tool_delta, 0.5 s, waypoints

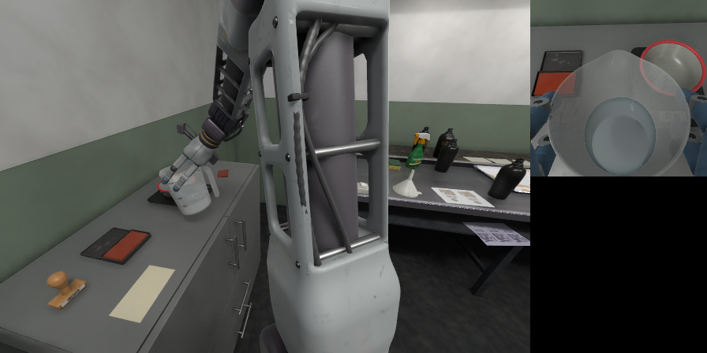R -253 288 550, -65 75 14, 21 0 98, 111, tips 18 -64 147, 18 63 146, -18 60 147, -18 -59 147. Base. Camera 466, 0 48 88, 100 0 0

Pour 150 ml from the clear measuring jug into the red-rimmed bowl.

R507572508499469500485t500527502i500456499m500458498r500542498 B500500500
